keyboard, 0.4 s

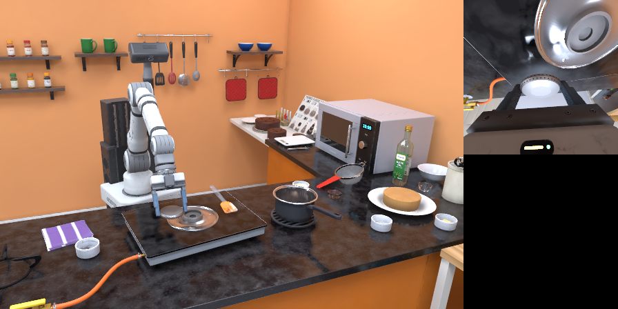R -190 605 1158, 18 86 -48, 94 0 35, 81. Base. Camera 740, 1 33 94, 100 -2 0

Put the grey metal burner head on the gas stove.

> d51 f2 w75 q7 x7
